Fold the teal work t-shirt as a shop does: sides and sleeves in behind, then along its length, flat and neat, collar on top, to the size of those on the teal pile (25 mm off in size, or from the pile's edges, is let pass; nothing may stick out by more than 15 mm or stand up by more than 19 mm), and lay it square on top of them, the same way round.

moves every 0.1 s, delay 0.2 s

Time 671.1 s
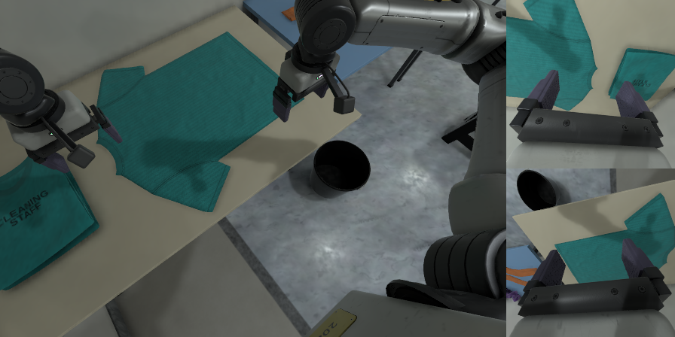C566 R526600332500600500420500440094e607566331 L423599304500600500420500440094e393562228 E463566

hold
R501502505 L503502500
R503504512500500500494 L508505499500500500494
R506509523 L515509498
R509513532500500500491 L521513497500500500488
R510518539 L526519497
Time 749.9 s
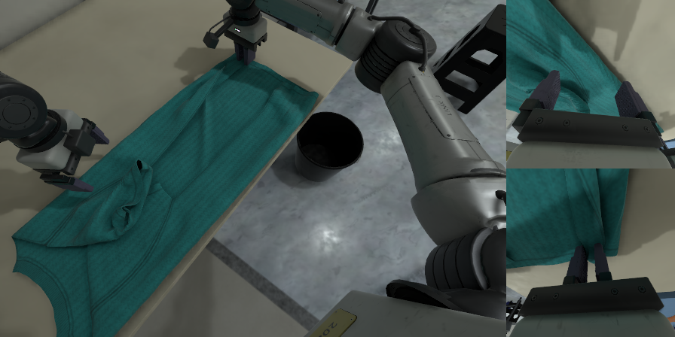C566 R497615382500600499421500561015e566578340 L422604298500600500505500600091e390564223 E463566

L513510490
L514506489
L515502489
L516501488
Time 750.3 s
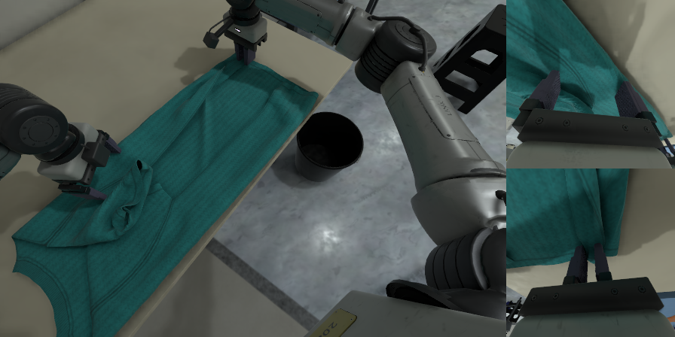C566 R497615382500600499421500561015e566578340 L426610295500600500506500600091e390567222 E463566

L516501487
L516501487
L516500488
L516500488
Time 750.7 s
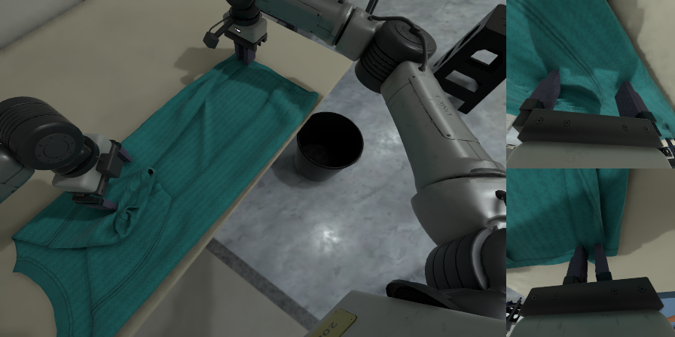C566 R497615382500600499421500561015e566578340 L432611290500600500506500600091e389567221 E463566

L516501487
L516502487e500499501
L516502487e500498500
L515502487e500499501
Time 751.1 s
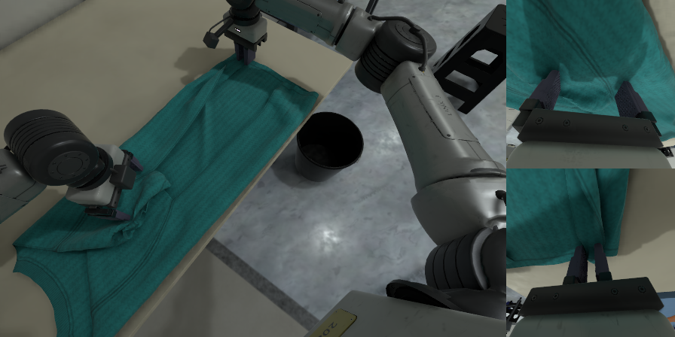C566 R497615382500600499421500561015e566578340 L439611285500600500506500600091e389568221 E463566

L515502487e500500501
L515502487500500500497
L515502487
L515502487
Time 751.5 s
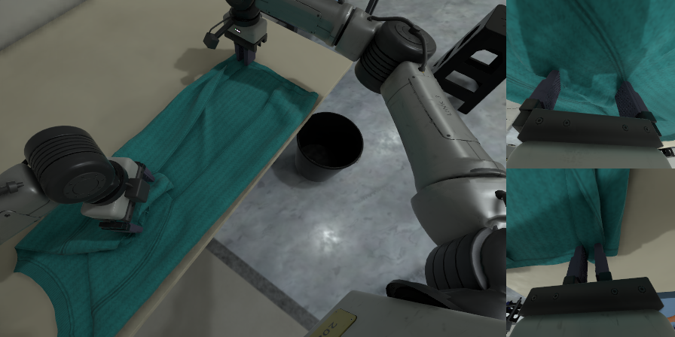C566 R497615382500600499421500561015e566578340 L445612280500600500506500600091e389568221 E463566

L515501487500500500508
L515501487
L514501488
L512501490
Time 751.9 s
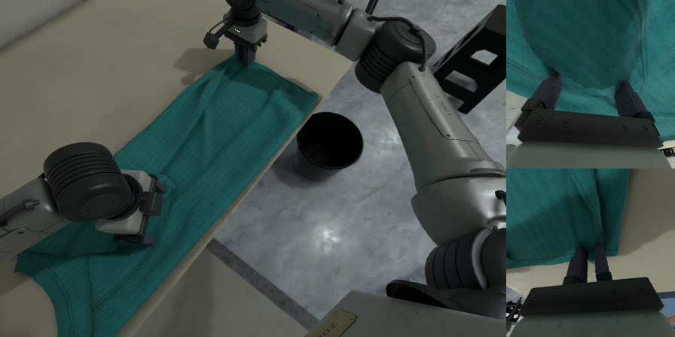C566 R497615382500600499421500561015e566578340 L452613275500600501506499600088e389568222 E463566

L509501493
L506500495
L503500497
hold
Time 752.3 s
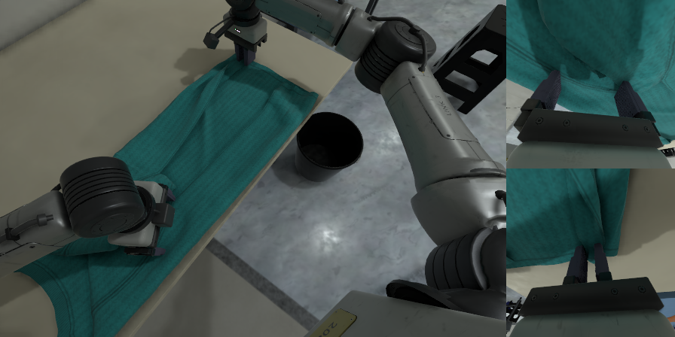C566 R497615382500600499421500561015e566578340 L457613270500600501506499600089e390569223 E463566

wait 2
R500500500 L500499500
R500497500e500496500 L500495500e500494500
R499491500e500490500 L500489500e500487501
R499484500e500484500 L500483500e500483500
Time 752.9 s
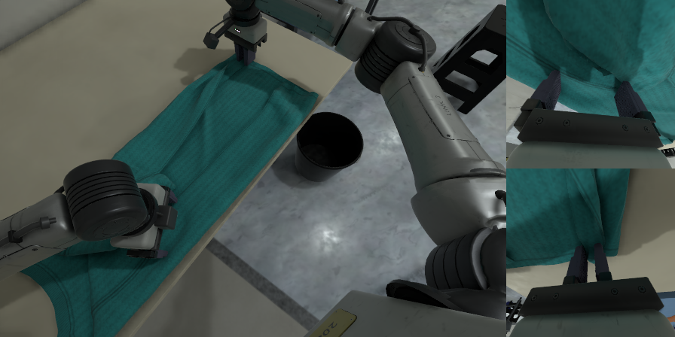C566 R497615382500600499421500561015e566578340 L457613270500600501506500600089e390569223 E463566

R500478501e500480500 L500479500e500481500
R500474501e500477500 L500475500e500477500
R500477500e500479500 L500478500e500478500
R500481500e500481500 L500481500e500481500
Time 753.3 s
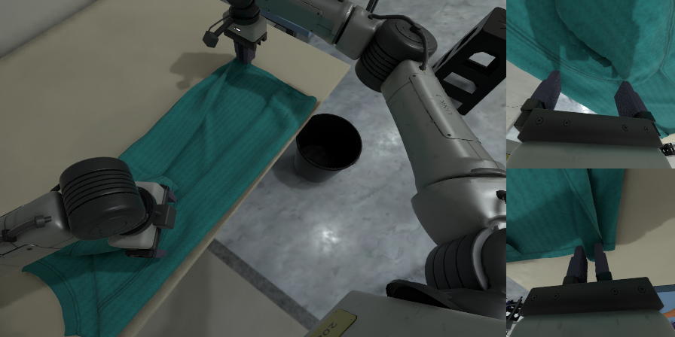C566 R497614382500600499421500561016e566578340 L458612270500600501506499600089e390567223 E463566

R500483500e500482500 L500483500e500483500
R500483500e500483500 L500483500e500483500
R500483500e500484500 L500484500e500484500
R500484500e500485500 L500485500e500484501
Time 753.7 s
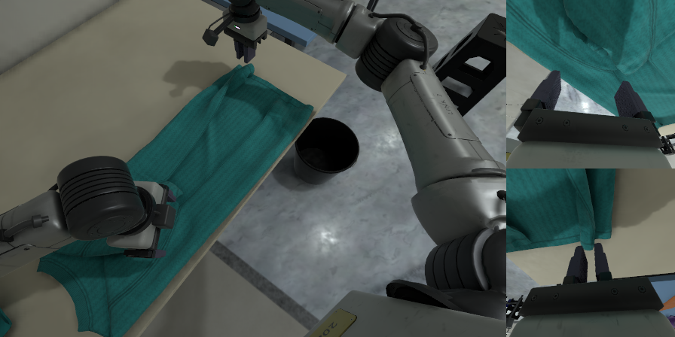C566 R497613382500600499421500561016e566577340 L457611270500600500506500600089e390567223 E463566

R500485500e500485500 L500485500e500484501
R500486500e500485500 L500485500e500484501
R500485500e500484500 L500485500e500485500
R500483500e500484500 L500484500e500484500
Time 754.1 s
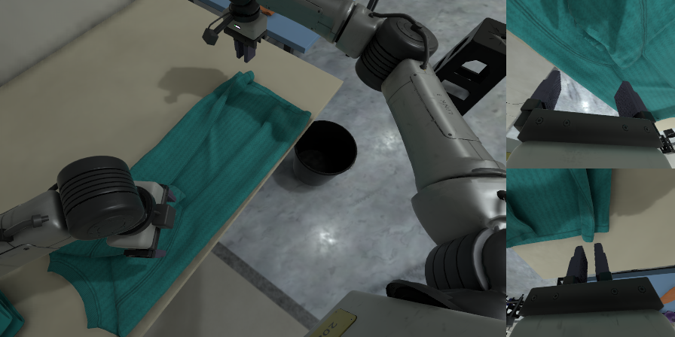C566 R497613382500600499421500562016e566577340 L458611270500600500506500600089e390566223 E463566

R500484500e500484500 L500483500e500484500
R500485500e500484500 L499484500e500485500
R500484500e500483500 L499484500e500484500
R500483500e500483500 L500484500e500483500
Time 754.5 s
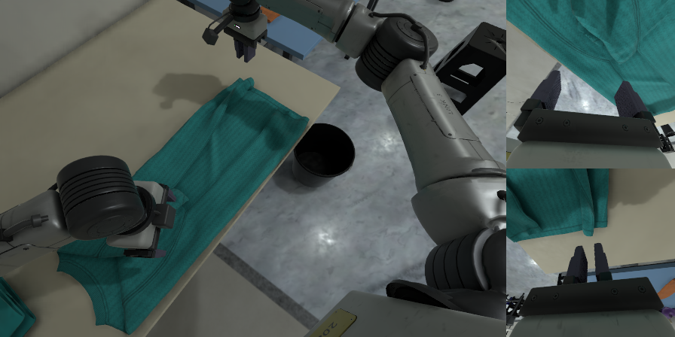C566 R497613382500600500421500561016e566577340 L458611270500600501506499600089e390566223 E463566

R500483500e500483500 L500483500e500483501
R500482500e500482500 L500482500e500482501
R500481500e500481500 L500481500e500481500
R500481500e500482500 L500482500e500481500
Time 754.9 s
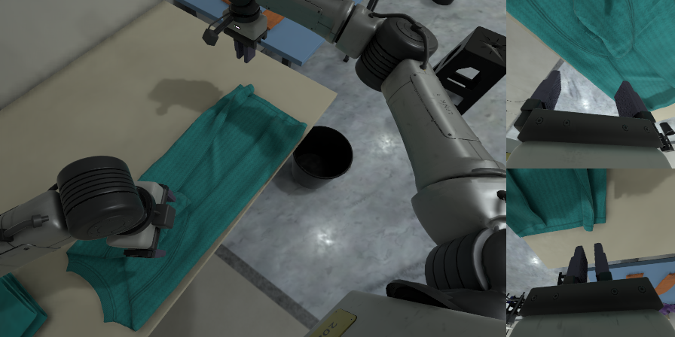C566 R497613382500600499421500562016e566577340 L457611270500600500506500600089e390567223 E463566

R500483500e500483500 L500483500e500483500
R500484500e500483500 L500484500e500484500
R500486500e500484500 L500485500e500485500
R500489500e500486500 L500489500e500487500
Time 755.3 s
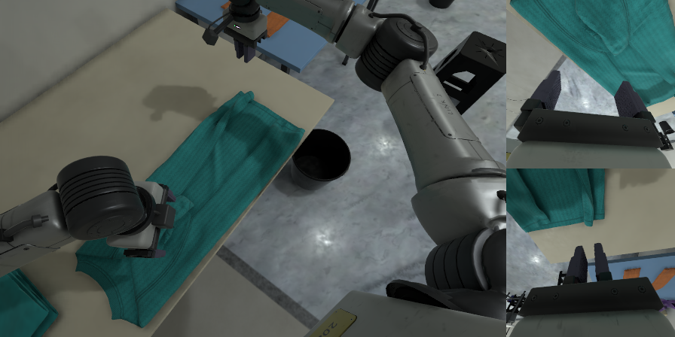C566 R497613382500600500421500561016e566577340 L457611270500600501506499600089e390567223 E463566

Re500492500 Le500493500
hold
hold
hold
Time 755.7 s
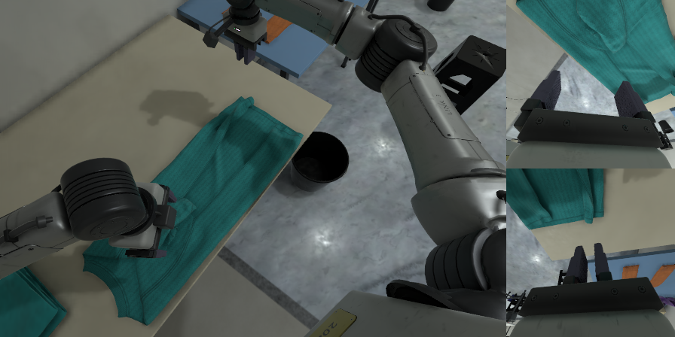C566 R497615382500600499421500561016e566578340 L457613270500600501506499600089e390568223 E463566

hold
R498505500 L495499499500500500497
R497512501500500499496 L488499497499501500493
R495521501 L480500495
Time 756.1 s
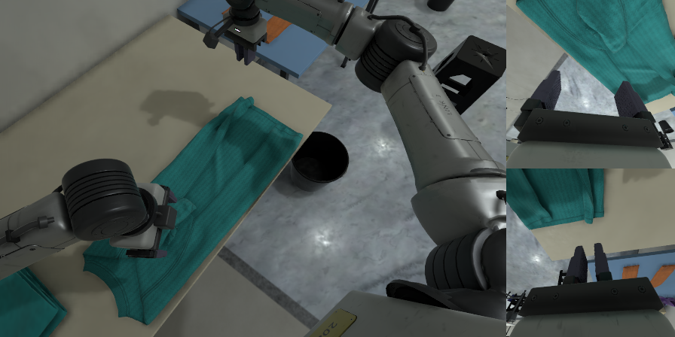C566 R497615382500600499421500561016e566578340 L457613270500600501506499600089e390568223 E463566

R494526501499500499494 L474500495500502500486
R494531502499500499500 L468501494500502500500
R493533503499500498500 L464501493500503500491
R493534502499500498500 L461501493
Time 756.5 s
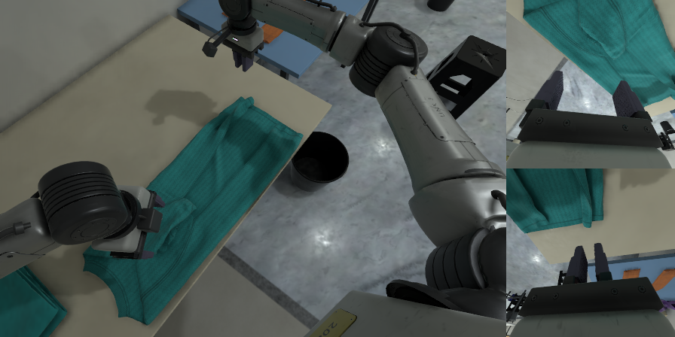C566 R495622383501600499421502562016e563581340 L450613268500600500507500600078e387568217 E463566

R493531501499500499491 L461501494500503500493
R495528502499500498500 L462502494500503500500
R496525502 L462502495500503500493
R497522501 L461502495500503500500e494496473
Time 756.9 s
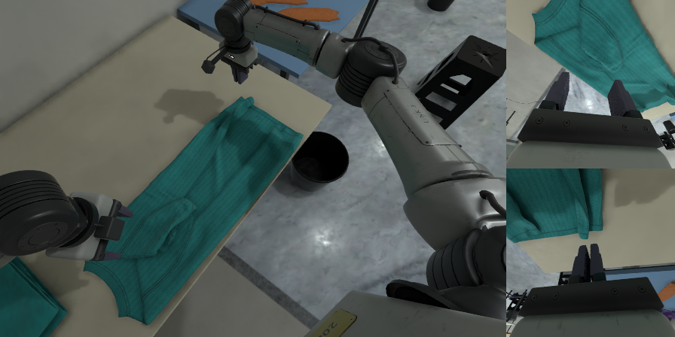C566 R492636384504600497421505561000e558587338 L435613266500600500511500599062e382569203 E463566

R498518500e497505497 L460503495500504500493e495497475
R499514500500500500500 L458504496500505501500
R500513500 L456505497500506501493
R500512500 L456505497500506500500
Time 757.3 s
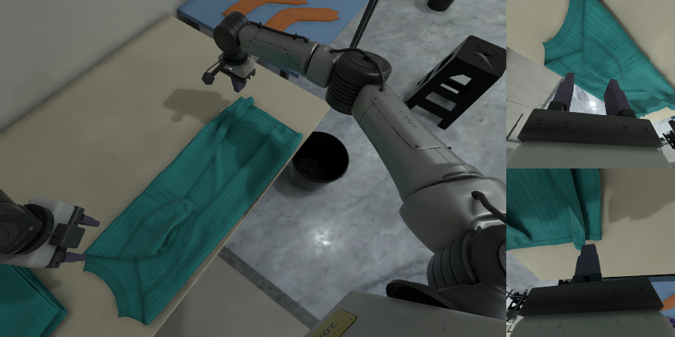C566 R491646384505600497421506561000e554591337 L418614264501600500516500599048e379568192 E463566

R499511500 L458505497500506500492
R499512500 L462505498500505500500
R500514501 L466504498500505501497
R500517501 L474502498500504501500
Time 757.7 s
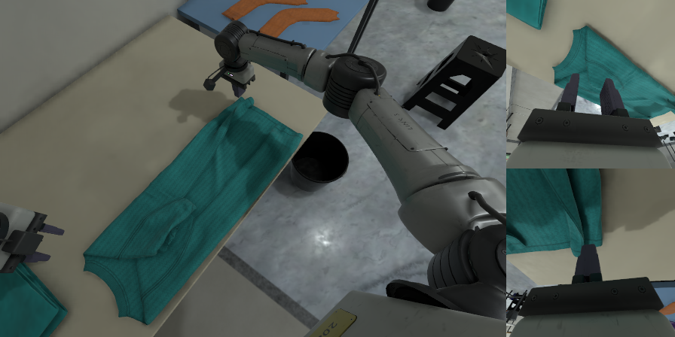C566 R491651384505600496421506561000e552593336 L400617262501600499524500597033e378570184 E463566

R500518500 L482501499500503500500
R500518499 L490500499500502500500
R501515500 L495500499
R501509500 L498500500
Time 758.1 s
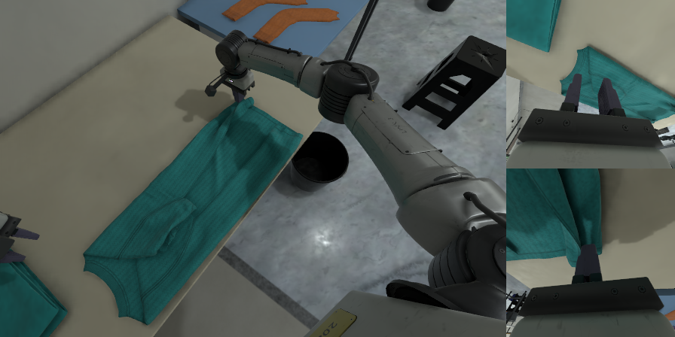C566 R491658384505600496421506561000e550596335 L389618262500600499530501595030e378570181 E463566

hold
hold
hold
hold
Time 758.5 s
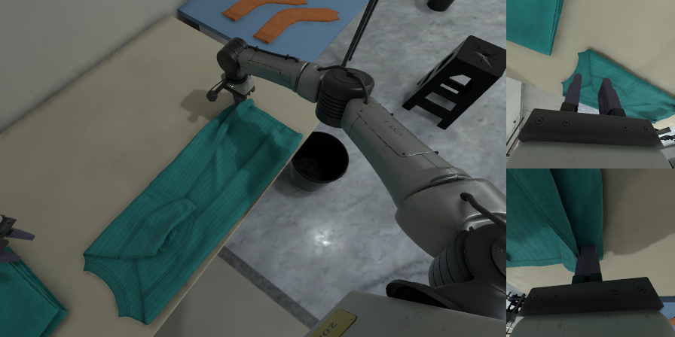C566 R491662384505600496421506561000e549598334 L387618262500600499531501595030e378571181 E463566

R500501500
hold
R500501500
R500501500
hold
R500501499
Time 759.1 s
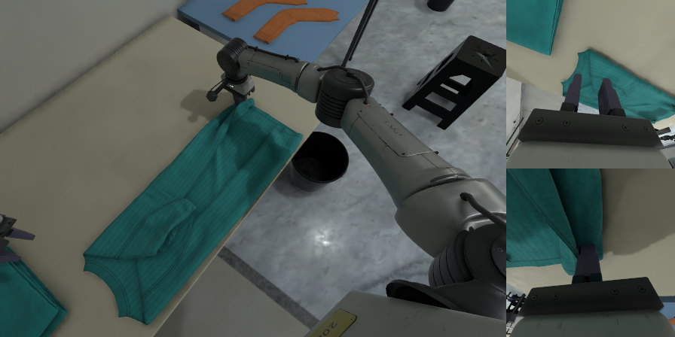C566 R491662384505600496421506561000e549598334 L387618262500600499531501595030e378571181 E463566

hold
R501501500
hold
hold
